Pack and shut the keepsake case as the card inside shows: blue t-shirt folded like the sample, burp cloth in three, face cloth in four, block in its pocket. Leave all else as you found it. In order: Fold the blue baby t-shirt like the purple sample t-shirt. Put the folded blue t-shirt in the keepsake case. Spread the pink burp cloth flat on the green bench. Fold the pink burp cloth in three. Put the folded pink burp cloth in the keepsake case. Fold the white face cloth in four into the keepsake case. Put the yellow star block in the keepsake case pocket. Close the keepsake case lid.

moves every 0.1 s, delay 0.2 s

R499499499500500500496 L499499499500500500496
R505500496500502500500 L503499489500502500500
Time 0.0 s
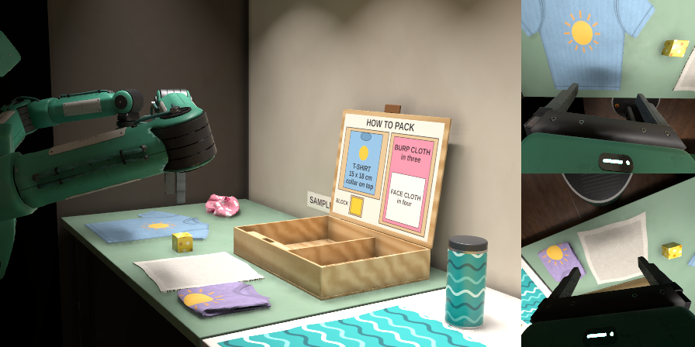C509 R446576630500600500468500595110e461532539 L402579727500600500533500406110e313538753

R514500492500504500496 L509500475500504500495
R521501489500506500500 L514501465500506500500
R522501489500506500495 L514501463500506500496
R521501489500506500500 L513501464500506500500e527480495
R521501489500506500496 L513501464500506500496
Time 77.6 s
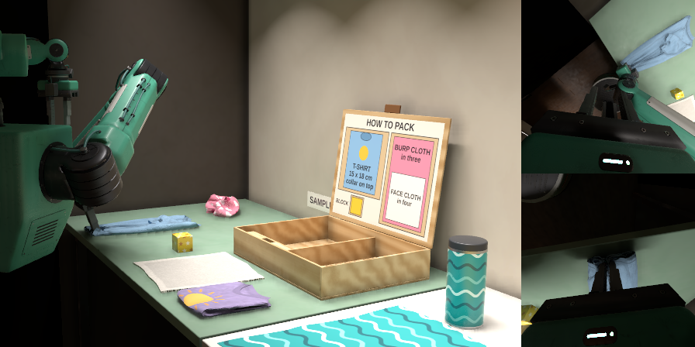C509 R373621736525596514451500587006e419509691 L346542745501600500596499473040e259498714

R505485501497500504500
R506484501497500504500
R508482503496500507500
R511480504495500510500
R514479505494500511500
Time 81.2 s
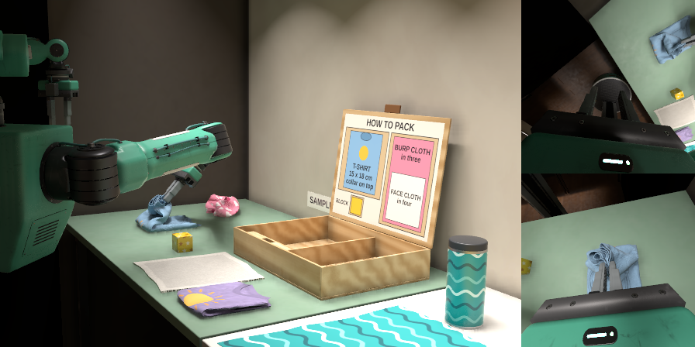C509 R422603759438571465451500587006e462550686 L346542745500600500596500473040e259498714

R505508502
hold
R500498498500500500500
hold
R499499499
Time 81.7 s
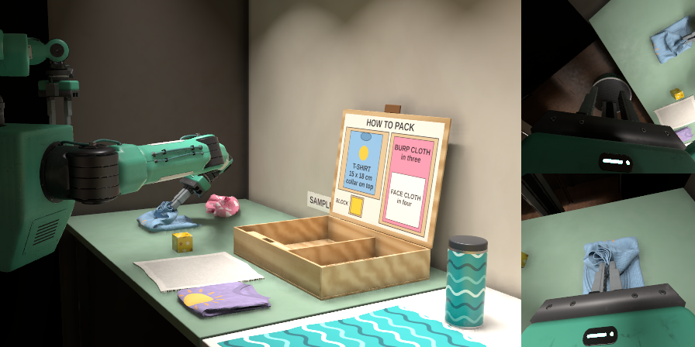C509 R426609762433565463451500587006e457558690 L347542745500600500596500473040e259497714

R500500500
R504502502501500499500
R508505503501500498500
R508506503501500498500
R506505503501500498500
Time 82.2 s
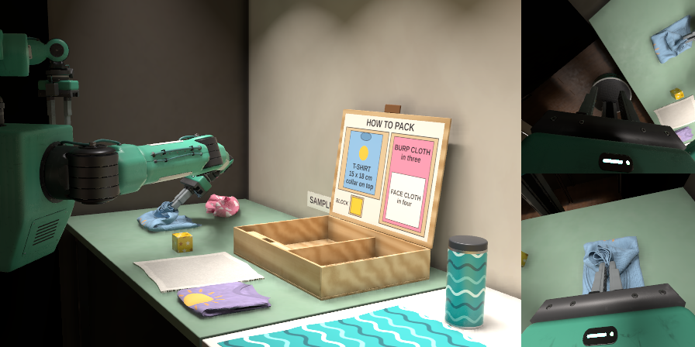C509 R427609762434565463451500587006e456558690 L346542745500600500596500473040e259497714

R504503501501500498500
R502501499501500498505
R502500499502500498500
R502500499502500497500
R503502500503500495500
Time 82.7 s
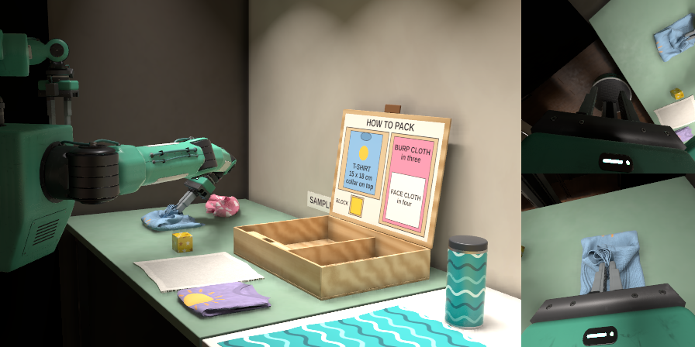C509 R431612764436568464451500587012e452560692 L346542745500600500596500473040e259497714

R505502502504500494500
R507502503504500494500
R510502504504500493503
R511503505504500493500
R510502505504500493500
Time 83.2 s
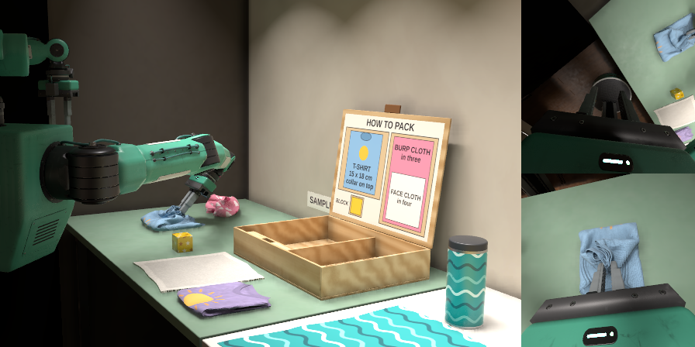C509 R433613766442575468451500587011e454557691 L346542745500600500596500473040e259497714

R509502504504500493500
R508500503504500492508
R507495503505500491500
R506488502506500491508
R505483501506500490500
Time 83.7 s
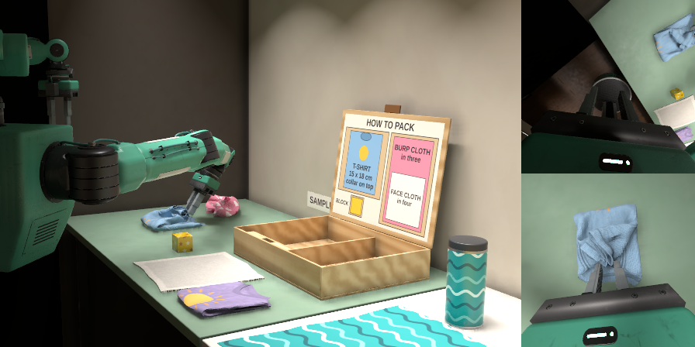C509 R439615769453584474451500587022e454555691 L347542745500600500596500473040e259497714

R504480500506500490500
R501479499505500491500
R498480498505500492500
R496480496505500492500e502476494
R495479494505500491500
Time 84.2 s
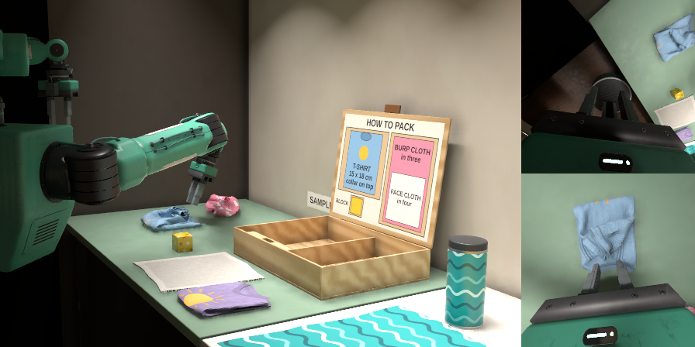C509 R441606770469594483451500587030e459542687 L347542745500600500596500473040e259497714

R491479493505500491500
R489479491505500492500
R488478490505500492500
R487479490504500492500
R491487493
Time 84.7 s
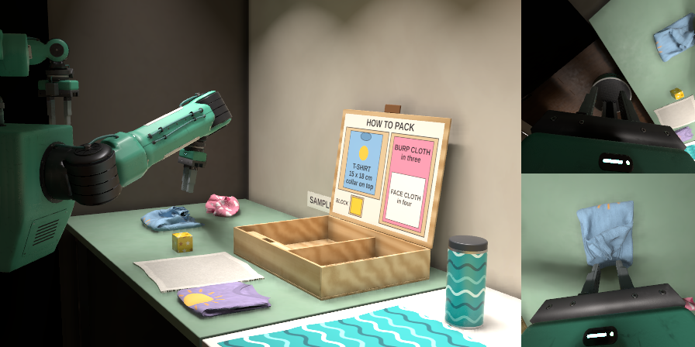C509 R438596768485599492451500587030e462528681 L346542745500600500596500473040e259497714

R496495497501500499500
hold
hold
R496499490506504500500
R492499481512509500500
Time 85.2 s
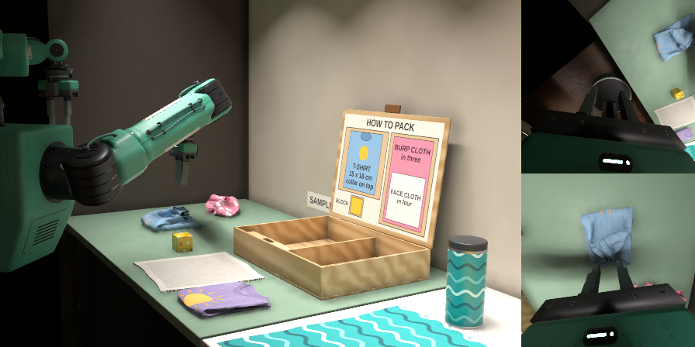C509 R434590765492600496451500587030e462522678 L346542745500600500596500473040e259497714

R492499478514511501500
R492501481514511501500
R493502485513511501500e519498478
R493502487513511501500e517501481
R495502488514511501500e515503483
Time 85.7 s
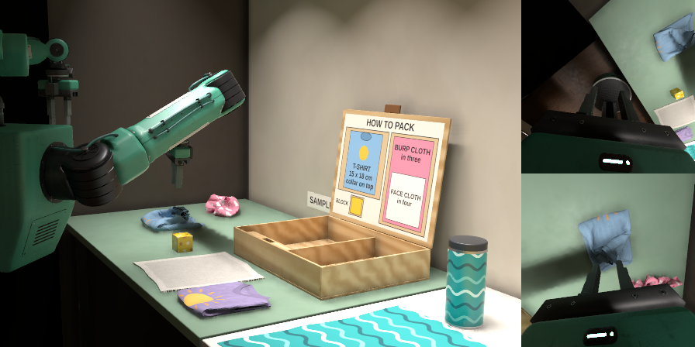C509 R431590758493599514463484592030e472515665 L347542745500600500596500473040e259497714

R495502490514511501500e514505485
R496503491514510501500e510504489
R497504493513510500500e510506491
R497504494513511501500e510511494
R498505495514511501500e507511497
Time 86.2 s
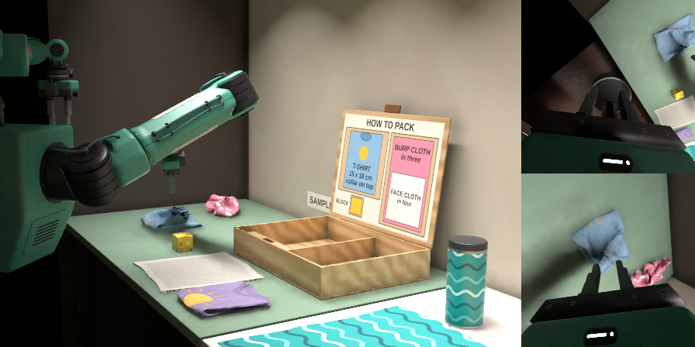C509 R428592752498590543484458589030e480516655 L347542745500600500596500473040e259497714

R498505496514511500500
R498505497514511500500
R498505498514511501500
R499506499514511501500
R500506499514511501500
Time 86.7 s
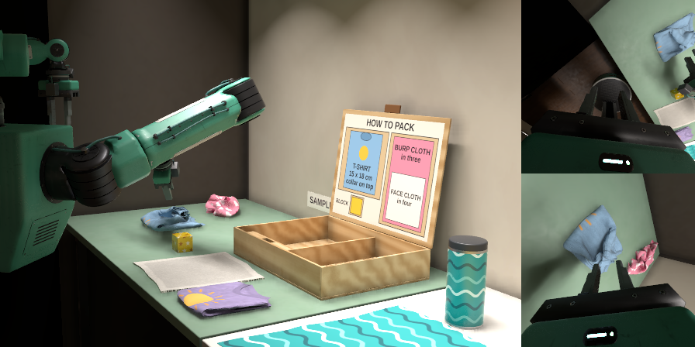C509 R427595749509577564502436577030e484521653 L347542745500600500596500473040e259498714

R500506500513510501500
R500508503509506500500
R501510507e495508511
R503513513
R503513515
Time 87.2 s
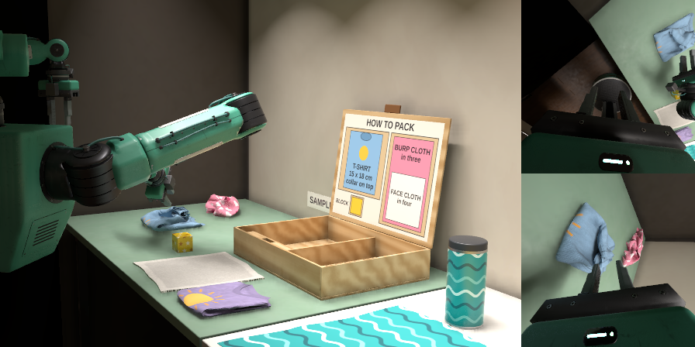C509 R427600750520560577515420558030e485530657 L347542745500600500596500473040e259498714

R502509509
R501502502
hold
hold
R500502503
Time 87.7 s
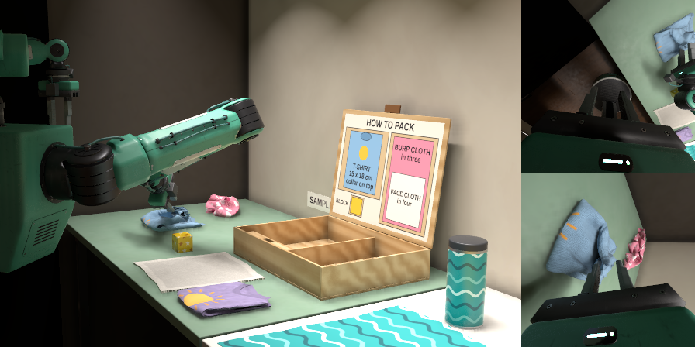C509 R428605756520560577515420558030e483533661 L347542745500600500596500473040e259497714

R500504508
R500505509
R501505508500500500497
R501505508
R501504508
